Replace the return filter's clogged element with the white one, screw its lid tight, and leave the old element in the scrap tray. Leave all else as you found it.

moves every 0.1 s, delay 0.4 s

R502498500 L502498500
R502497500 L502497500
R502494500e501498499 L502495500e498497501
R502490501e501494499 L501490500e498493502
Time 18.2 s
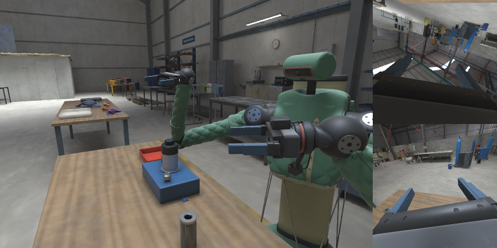C513 R461508501427507432432487572110e490611602 L523538368403507524476504403110e664624349

R502485501e501490499 L501485500e498488501
R502482501e501486499 L502483501e498485501
R501479500e500482500 L502479500e498482501
R501474500e499477501 L502474500e496478500
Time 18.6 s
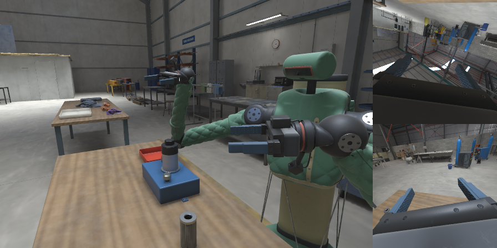C513 R461507501427507432432487572110e489610602 L523537368403507524476504403110e664623349

R502473500e499475501 L502473500e496478500
R502474500e500477501 L502475500e497478501
R502475500e500479500 L501476500e497478501
R502475500e500479500 L501475501e497478501
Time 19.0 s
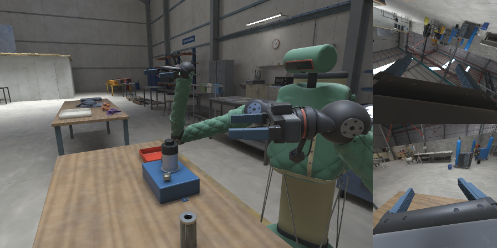C513 R461499501427507432432487572110e489603602 L523529368403507524476504403110e664616349

R502476501e500480500 L502475501e497479501
R502478501e501482499 L502478500e498481501
R502478500e501482499 L502478500e498481501
R502476500e500479500 L502477500e498479501
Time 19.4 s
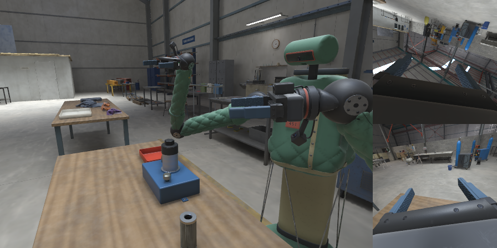C513 R461489501427507432432487572110e489592603 L523518368403507524476504403110e663606349

R502477500e501481500 L502477500e498480501
R502477501e501481500 L502477500e497479501
R502478501e501482499 L501478501e497480501
R502476500e500479500 L501477501e497479501
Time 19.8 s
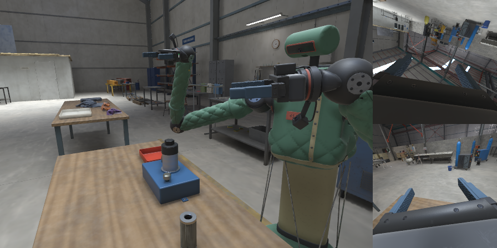C513 R461479501427507432432487572110e489583602 L523509368403507524476504403110e663597349

R502477500e500480499 L502477500e497480501
R502478500e500482499 L503479500e498481501
R502477500e500481500 L502478500e497481501
R502478501e501481500 L502478500e497480501
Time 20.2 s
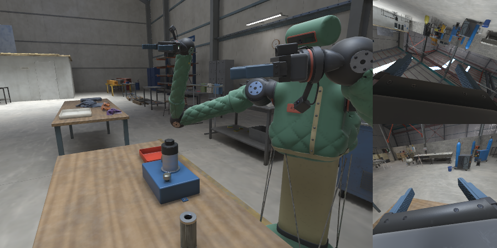C513 R461470501427507432432487572110e489574603 L523500368403507524476504403110e663587348

R502478501e501481500 L502477501e497480501
R502478500e501482499 L502478501e497481502
R502476500e500479499 L502476500e497479501
R502477500e500481499 L502478500e497480501
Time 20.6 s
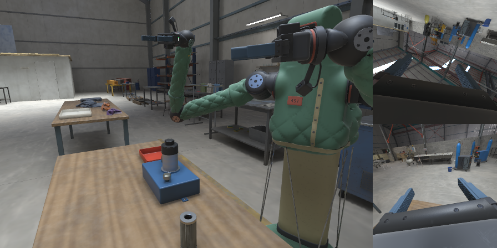C513 R461461501427507432432487572110e489564603 L523491368403507524476504403110e663579348

R502477500e500480500 L502477500e497480501
R502477501e500480500 L501477500e496479501
R502479501e501483499 L502479500e497481501
R502478501e501482499 L502479501e497481502
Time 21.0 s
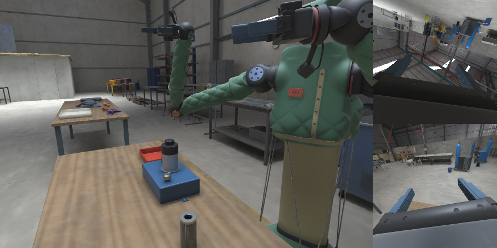C513 R461452501427507432432487572110e489555603 L523482368403507524476504403110e663569348

R502476500e501480500 L502477501e497479502
R503477500e501480499 L502477500e498479501
R503481500e502485498 L502481500e499482502
R502484500e502489498 L502485500e499486503
